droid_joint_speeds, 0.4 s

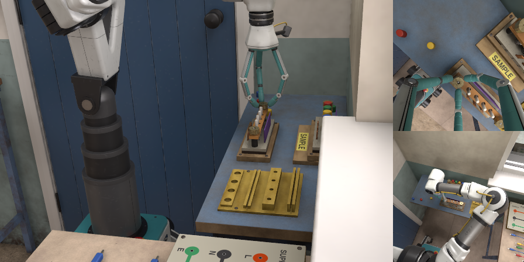R joints 120 29 -115 124 102 -69 160, 492 -43 84, 0 0 -100, 29 -96 0, 27, tips 0 -20 199, 17 10 199, -18 10 199. Torso joints 280. Base. Camera 668 -1287 569, -25 88 -41, 97 25 -7

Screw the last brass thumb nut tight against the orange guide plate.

[-0.09, 0.04, 0.11, 0.01, -0.05, -0.10, -1.81, 0.84, 0.000, 0.000, 0.000, 0.000, 0.000, 0.000, 0.000, 0.000, 0.000, 0.000, 0.000, 0.000, 0.000]
